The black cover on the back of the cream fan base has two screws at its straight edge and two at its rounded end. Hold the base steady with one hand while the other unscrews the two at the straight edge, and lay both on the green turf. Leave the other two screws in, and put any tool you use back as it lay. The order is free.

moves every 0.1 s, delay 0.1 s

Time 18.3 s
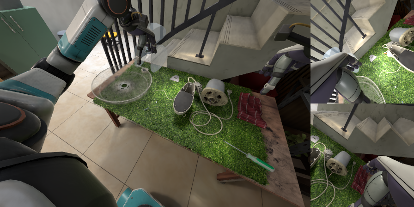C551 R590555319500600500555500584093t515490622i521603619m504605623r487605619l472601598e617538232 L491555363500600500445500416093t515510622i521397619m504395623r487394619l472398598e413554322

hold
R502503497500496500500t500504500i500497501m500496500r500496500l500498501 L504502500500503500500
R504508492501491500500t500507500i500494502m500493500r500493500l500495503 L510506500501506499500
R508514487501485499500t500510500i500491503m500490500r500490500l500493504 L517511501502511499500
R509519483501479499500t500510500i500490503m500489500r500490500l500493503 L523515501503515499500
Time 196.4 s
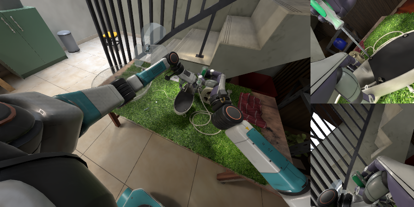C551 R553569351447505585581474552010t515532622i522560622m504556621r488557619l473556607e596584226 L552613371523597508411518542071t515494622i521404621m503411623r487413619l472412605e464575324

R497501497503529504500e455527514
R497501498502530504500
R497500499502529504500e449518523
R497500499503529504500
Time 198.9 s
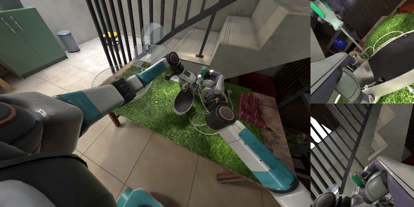C551 R553569352445504583580473554010t516532622i522560622m504556621r488556619l473556607e594585227 L552613371523597508411518542071t515494622i521404621m503411623r487413619l472412605e465575324

R502504501497471495500
R501504501497474495500
R501504501497476495500
R500504501497476496500
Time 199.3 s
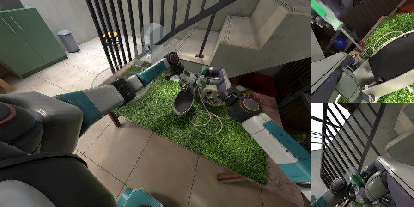C551 R552569352417512554549471582010t516532622i522560622m504556621r488556619l473556607e601577228 L552613371523597508411518542071t515493622i521404621m503411623r487413619l472412605e465575324

R500505501497476496500e496491521
R500505501498476496500
R500505502498475495500
R499505502497473495500
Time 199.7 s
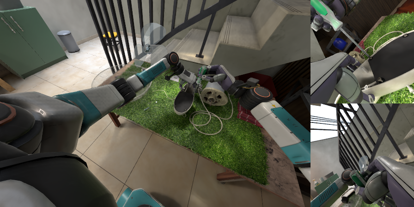C551 R552569352403518518513472595010t516532622i522560622m504556621r488556619l473556607e599570242 L552613371523597509411518542071t515493622i521404621m503411623r487413619l472412605e465575324

R499506501497472495500
R499506500498475495500
R499505500498480496500
R500502498499488497500
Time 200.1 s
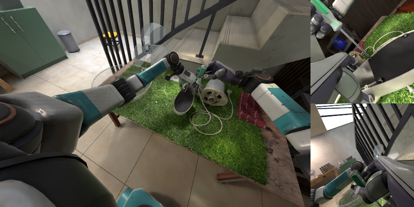C551 R551569352404523486480475595010t517532622i522560622m504556621r488556619l473556607e592561256 L552613371523597509411518542071t515493622i521404621m503411623r487413619l472412605e465575324

R500501497500496499500
R502501497501505500500
R502501497501512502500
R502501496501518503500
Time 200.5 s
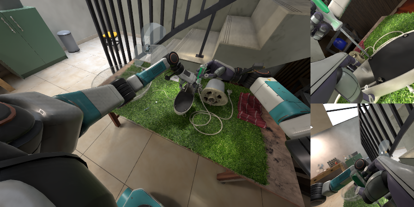C551 R551569351405525482476476594010t516532622i522560622m504556621r488556619l473556607e593561256 L552613371523597508411518542071t515493622i521404621m503411623r487413619l472412605e464575324

R502501495502522503500
R502501495503522503500
R501501495502522503500
R500501496502521503500
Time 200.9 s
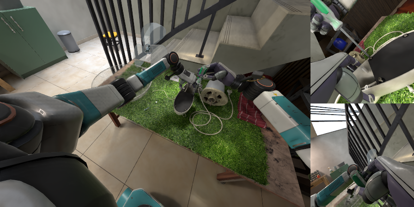C551 R551569352403520513508473596010t516532622i522560622m504556621r488556619l473556607e600570240 L552613371523597508411518542071t515493622i521404621m503411623r487413619l472412605e464575324

R501501495502519503500
R501501496502518503500
R500501496502518503500
R499501496502519503500
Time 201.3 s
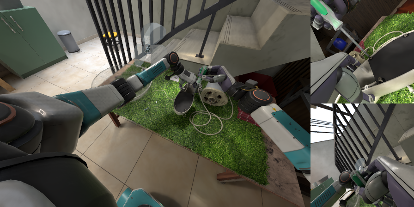C551 R552569352410515541536472589010t516532622i522560622m504556621r488556619l473556607e602575230 L552613371523597508411518542071t515493622i521404621m504411623r487413619l472412605e464575324

R499500496502519503500
R499500496502520503500
R499500496502522503500e495508495
R498500496502524503500e490512499
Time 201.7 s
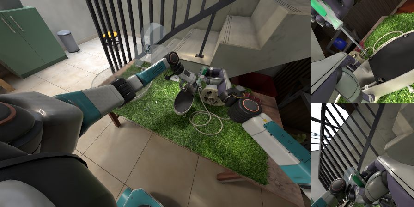C551 R552569351426509566562472573010t515532622i522560622m504556621r488556619l473556607e601578226 L552613371523597508411518542071t515493622i521404621m504411623r487413619l472412605e464574324

R498501497502526504500e481519504
R498501497502527504500
R498501497502528504500
R498501498502529504500e458527516
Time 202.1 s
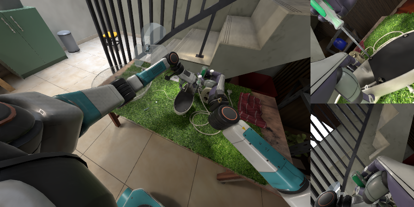C551 R553569351451504587584474548010t515532622i522559622m504556621r488557619l473556607e594585228 L552613371523597508411518542071t515493622i521404621m504411623r487413619l472412605e464575324

R498500498503530504500
R498500498503530505500e451519523
R497500499502529505500
R497501500502528504500
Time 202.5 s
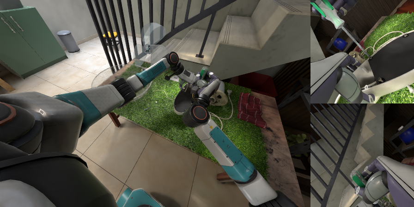C551 R553569350498498600598480501010t515532622i522559622m504556621r488557619l473556607e569596238 L552613371523597508411518542071t515493622i521404621m504411623r487413619l472412605e464575324

R497501499502526503500e457500526
R498501499501521503500e472493525
R499501500501515503500e485490522
R499501500500509501500
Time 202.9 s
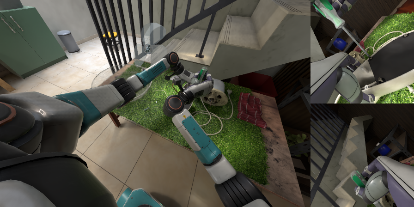C551 R554569350530496595594485470010t515532622i522560622m504556621r488557619l473556607e557596247 L552613371523597508411518542071t515493622i521404621m504411623r487413619l472412605e465575324

hold
hold
hold
R501503501e504498501
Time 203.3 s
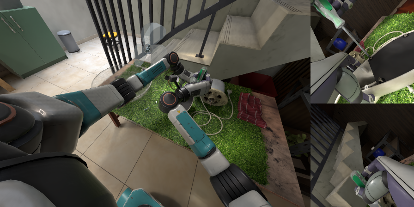C551 R553569350537496593592486462010t515532622i522560622m504556621r488557619l473556607e555594250 L552613371523597508411518542071t515493622i521404621m504411623r487413619l472412605e464575324

R501505501500498500500e509497500
R502505501499491499500e519500492
R503504501497483498500t499529486i498487496m501490495e530503482
R505503501496475496500e543501474
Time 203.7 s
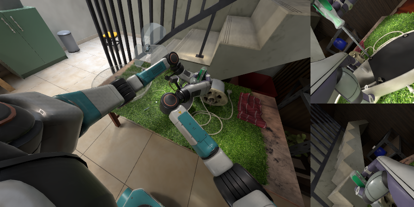C551 R554569350529495596594485470010t515533622i522560622m504556621r488557619l473556607e563594247 L552613371523597508411518542071t515493622i521404621m503411623r487413619l472412605e465575324

R504503502497470495500e553495469
R504504502497466495500e552493465
R504504502496465495500e543495461
R503504502496465495500e534496463
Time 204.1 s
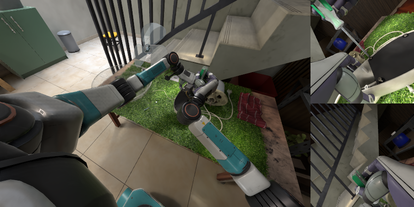C551 R554569351492498600597479508010t515533621i520560622m504556621r488557619l473556607e579592238 L552613371523597508411518542071t515493622i521404621m503411623r487413619l472412605e465575324

R502504502496465494500e534488471
R502504501497465494500e537477482
R502504501497467495500
R502504502496469496500
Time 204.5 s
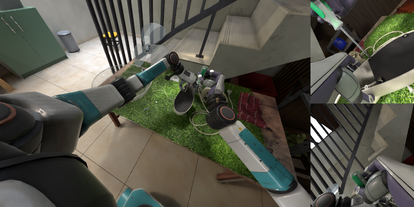C551 R553569352445505583579472554010t516533621i520560622m504556621r488556619l473556607e593586227 L552613371523597508411518542071t515493622i521404621m503411623r487413619l472412605e465575324

R501504502496471496500
R501504501497474495500
R501504501498476496500
R501505501497476496500
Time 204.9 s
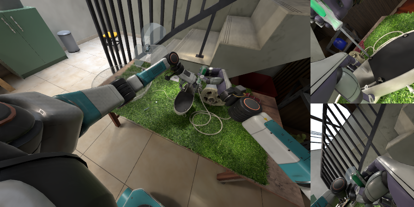C551 R552569352415513550545471584010t516533621i520560622m504556621r488556619l473556607e602575230 L552613371523597509411518542071t515493622i521404621m503411623r487413619l472412605e465575324

R500505501497477496500e498488521
R501505502497476496500
R500505502497475496500
R499506502498473495500
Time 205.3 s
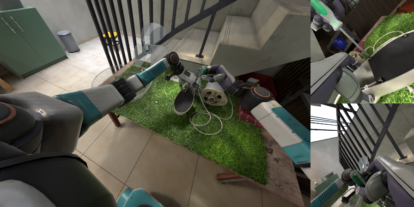C551 R552569352403518518513472595010t516533621i520560622m504556621r488556619l473556607e600569242 L552613371523597509411518542071t515493622i521404621m503411623r487413619l472412605e465575324

R499506501498472495500
R499506501497475495500
R500505499498480496500
R500503498499488497500
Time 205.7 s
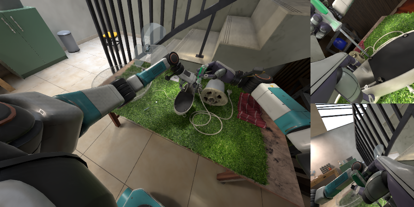C551 R551569352404524482476475594010t516533621i520561622m504556621r488556619l473556607e590558261 L552613371523597509411518542071t515493622i521404621m503411623r487413619l472412605e465575324

R500501497499496498500t497528487r500495498
R501501497500505500500
R502502497501512502500
R503502496502518503500
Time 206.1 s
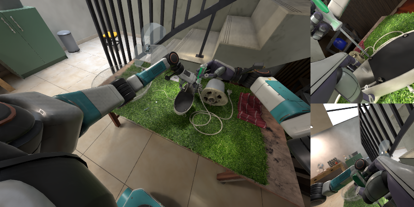C551 R551569351405524480474476593010t515533621i520560622m504556621r487556619l473556607e591558260 L552613371523597508411518542071t515493622i521404621m503411623r487413619l472412605e465575324

R502502496502522503500
R502501495501523503500
R502501495501522503500
R502501495502521503500
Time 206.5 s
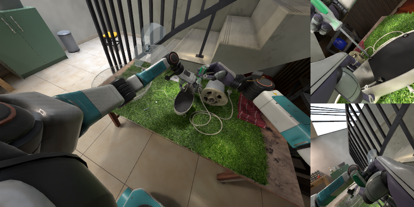C551 R551569352403520513508473596010t515533621i520560622m504556621r487557619l473556607e601568240 L552613371523597508411518542071t515493622i521404621m503411623r487413619l472412605e464575324

R501501496502519503500
R500501497502518503500
R500501497502519503500
R500501496501519503500
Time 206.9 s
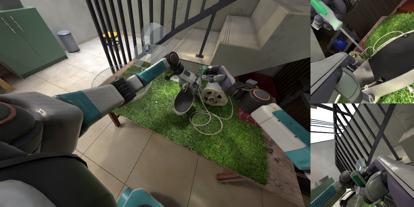C551 R552569352410515541536471589010t515533621i520561622m504556621r487557619l473556607e602574230 L552613371523597508411518542071t515493622i521404621m503411623r487413619l472412605e465575324

R500501496501519503500 Lt502486499i499505501m501508499
R499501496502521503500
R498501496502522503500e491515493
R498501496502524503500e486517498
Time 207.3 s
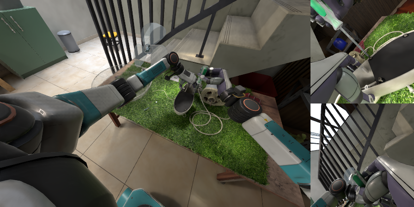C551 R553569351426509567562472573010t515533621i520560622m504556621r487557619l473556607e600579226 L552613371523597508411518542071t515493622i521404621m504411623r487413619l472412605e464575324

R498501496502526504500e478523501
R498501496502527504500e470527505
R498501496502528504500e463529510
R497501497503529504500e456528514
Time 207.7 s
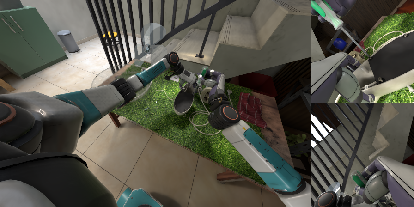C551 R553569351452504587584474548010t515533621i520560622m504556621r487557619l473556607e593587227 L552613371523597508411518542071t515494622i521404621m504411623r487413619l472412605e464575324

R496501497503529505500
R497501497502530505500e448519521
R497501498502530505500
R497501499502528504500
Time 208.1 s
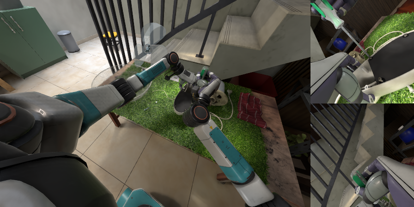C551 R554569350493499600598479507010t514533621i520560622m504556621r487557619l473556607e572597235 L552613371523597508411518542071t515494622i521404621m504411623r487413619l472412605e464575324

R496501499502525504500e463497528
R497501500501521503500e479489528
R498501500501516502500e487488523
R499501500500509502500
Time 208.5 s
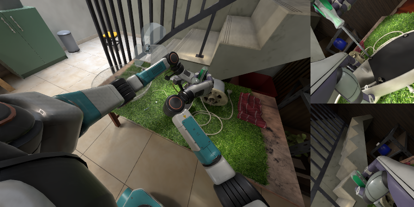C551 R554569350532496595593485468010t514533621i520560622m504556621r487557619l473556607e555595248 L552613371523597508411518542071t515494622i520404621m504412623r487413619l472412605e464575324

R500501500500503501500
hold
hold
R500503501e505498501
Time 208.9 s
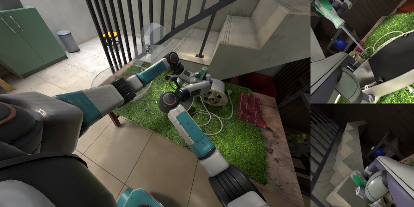C551 R554569350537496593592487462010t514533621i520560622m504556621r487557619l473556607e554594250 L552613371524597508411518542071t515494622i520404621m504412623r487413619l472412605e464575324

R501505501499498500500e509497501
R503505501498491499500e519500492
R503504501497483498500e530503482
R504504501497475496500e542501474
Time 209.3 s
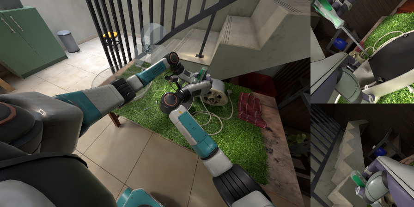C551 R554569350529496596594485471010t515533621i520560622m504556621r487557619l473556607e562594247 L552613371523597508411518542071t515494622i520404621m504411623r487413619l472412605e465575324

R504503502497470495500e552496470
R504504502496466495500e552494466
R502504502496464495500e543495462
R502504501496464494500e539490465
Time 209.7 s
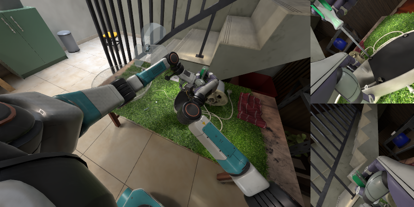C551 R554569351485499599597478514010t515533621i520560622m504556621r487556619l473556607e582592233 L552613371523597508411518542071t515493622i520404621m504411623r487413619l472412605e465574324

R502504501497465494500e542479475
R502503502497466495500e542471485
R502503502496467495500
R502503501496469495500
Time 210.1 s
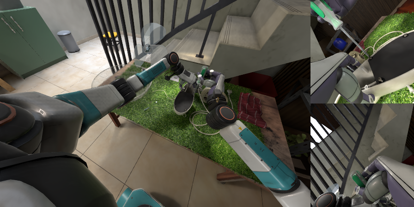C551 R553569352440506580576473559010t515533621i520560622m504556621r487556619l473556607e598581227 L552613371523597508411518542071t515493622i520404621m504411623r487413619l472412605e464575324

R502504501497471495500
R501504501497474496500
R500504501497476496500
R500504501498476496500e498492516
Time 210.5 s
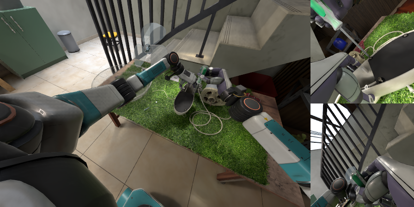C551 R552569352417512554549472582010t515533621i520560622m504556621r487556619l473556607e602576229 L552613371523597509411518542071t515493622i520404621m504411623r487413619l472412605e465575324

R500504501498476496500e494492521
R500505501497476496500
R500505501497475495500
R499505501498473495500
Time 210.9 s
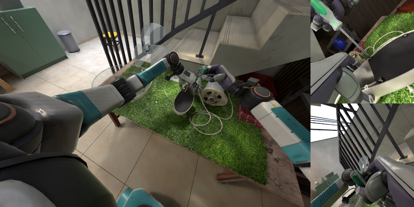C551 R552569352403518518513473595010t515533621i520560622m504556621r487556619l473556607e599569242 L552613371523597509411518542071t515493622i520404621m504411623r487413619l472412605e465575324

R499506502498472495500
R499506501498475495500
R499505499498480496500 Lt501486499i501505501m500508499
R500502498498488497500
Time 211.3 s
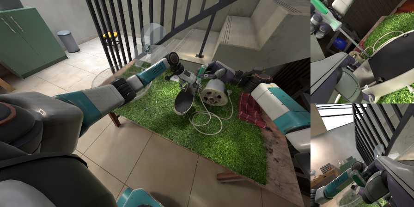C551 R551569352404523485480475595010t516533621i520560622m504556621r487556619l473556607e592561257 L552613371523597509411518542071t515493622i520404621m504411623r487413619l472412605e465575324

R500501497499496498500
R501501497501505500500
R502501497501512502500
R502501496501518503500
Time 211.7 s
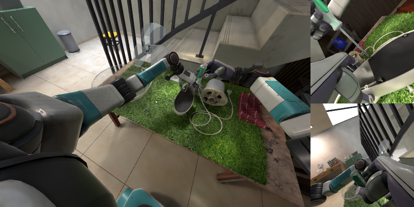C551 R551569352405524482476476594010t515533621i520560622m504556621r487556619l473556607e593561256 L552613371523597508411518542071t515493622i521404621m504411623r487413619l472412605e465575324

R502501495502522503500
R501501495502523503500
R501501495502522503500
R501501495502520503500
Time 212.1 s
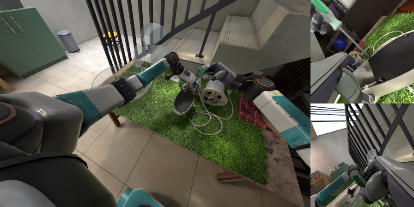C551 R551569352403520510504474596010t515533621i520560622m504556621r487556619l473556607e599568243 L552613371523597508411518542071t515493622i521404621m504411623r487413619l472412605e465575324

R501501496502519503500
R500501497502518503500
R500501496502518503500
R500501495502519502500
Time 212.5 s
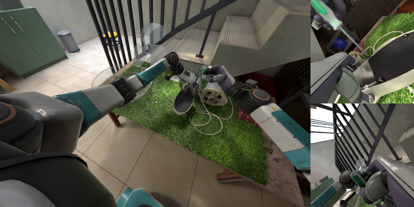C551 R552569352409515538533472590010t515533621i520560622m504556621r487557619l473556607e602573232 L552613371523597508411518542071t515493622i521404621m504411623r487413619l472412605e465575324

R499500496501520502500
R498500497502521503500e499506492
R498500496502522503500
R499500496502524504500
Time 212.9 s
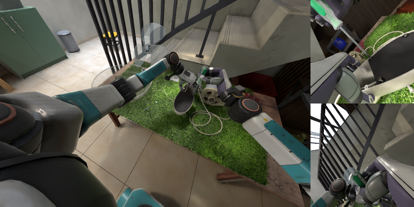C551 R552569351426509567562472573010t514533621i520560622m504556621r487557619l473556607e602577227 L552613371523597508411518542071t515494622i521404621m504411623r487413619l472412605e465575324

R499501497502525504500
R498501497502527504500
R498501497502528504500e465528511
R498501497502529504500
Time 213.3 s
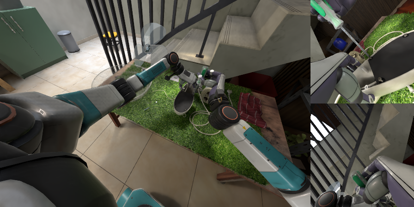C551 R553569351452504587584474548010t514533621i520560622m504556621r487557619l473556607e594585228 L552613371523597508411518542071t515494622i521404621m504412623r487413619l472412605e464575324

R498500498502529504500e454524520
R497500498503530505500
R497500499503530504500e449513526
R497500499502528504500
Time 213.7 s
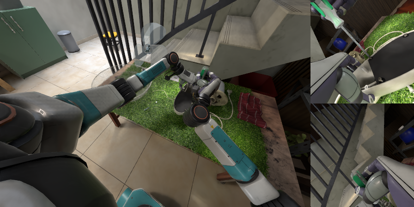C551 R553569350493499600598480507010t514533621i520560622m504556621r487557619l473556607e575595236 L552613371523597508411518542071t515494622i521404621m504412623r487413619l472412605e464575324

R497501500502525504500e458500526
R498501500501521503500e471494525
R498501500501516502500e484490522
R499501500500509501500
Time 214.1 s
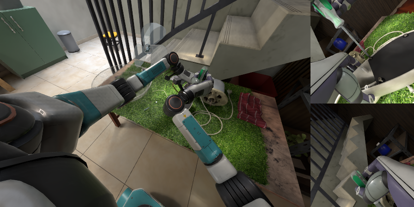C551 R554569350530496595594485470010t514533621i520560622m504556621r487557619l473556607e558595247 L552613371524597508411518542071t515494622i521404621m504412623r487413619l472412605e465575324

R500501500
hold
hold
R501503500e504498501
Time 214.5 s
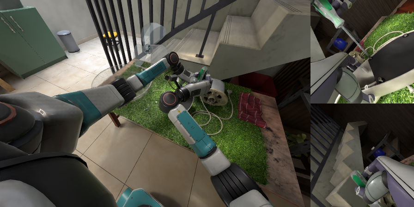C551 R554569350537496593592486463010t514533621i520560622m504556621r487557619l473556607e556593250 L552613371523597508411518542071t515494622i521404621m504412623r487413619l472412605e464575324

R501505501500498501500e509497500
R502505501499491500500e518500492
R503504501497483498500e530503482
R504504501497475496500e543501474
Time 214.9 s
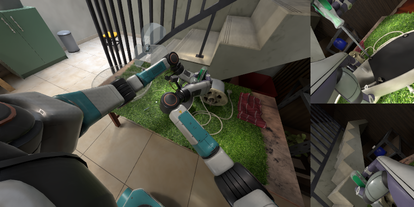C551 R554569350532495595594486467010t514533621i520560622m504556621r487557619l473556607e560593250 L552613371524597508411518542071t515493622i521404621m504411623r487413619l472412605e465575324

R504503502497470495500e553495470
R504504502496466495500e552493465
R503504502496465495500e543495461
R503504501496464494500e539490465
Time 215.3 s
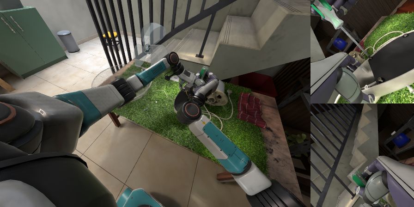C551 R554569351485499599597478514010t515533621i520560622m504556621r487556619l473556607e583591234 L552613371523597508411518542071t515493622i521404621m504411623r487413619l472412605e465575324

R502503502497464494500e542479474
R502503502497466495500
R502503502497467495500
R502503501497469495500
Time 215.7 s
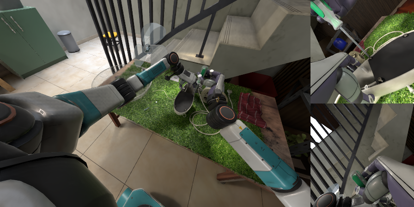C551 R552569352440505580576473559010t515533621i520560622m504556621r487556619l473556607e598581227 L552613371523597508411518542071t515493622i521404621m504411623r487413619l472412605e465575324

R502503501497472495500
R501504501497474495500
R501504501497475496500
R501504501497476496500e497493516
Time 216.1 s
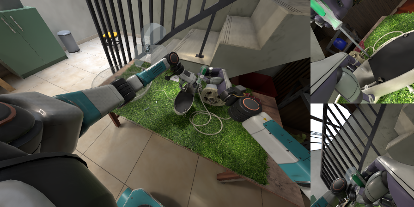C551 R552569352417512554549471582010t515533621i520560622m504556621r487556619l473556607e601577229 L552613371523597508411518542071t515493622i521404621m504411623r487413619l472412605e465575324

R500505501497477496500e495492521
R499505501498476496500 Lt503486499
R500505501498475496500
R500505501497473495500
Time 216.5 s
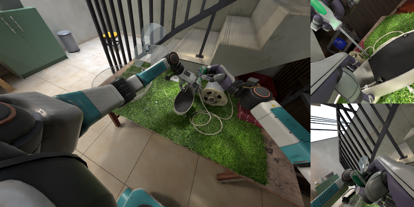C551 R551569352403518518513472595010t515533621i520560622m504556621r487556619l473556607e599571242 L552613371523597509411518542071t515493622i521404621m504411623r487413619l472412605e465575324

R500505501497472494500
R499505501498475495500
R499505500498480496500
R500502498499488498500
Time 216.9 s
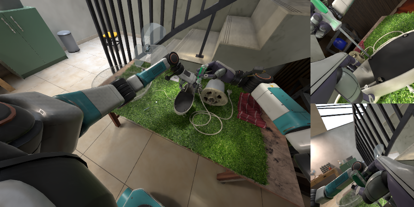C551 R551569352404523485479475595010t516533621i520560622m504556621r487556619l473556607e592562257 L552613371523597509411518542071t515493622i521404621m504411623r487413619l472412605e465575324

R501500497500496499500
R502501497500505500500
R502501497501513501500
R502501496502518503500
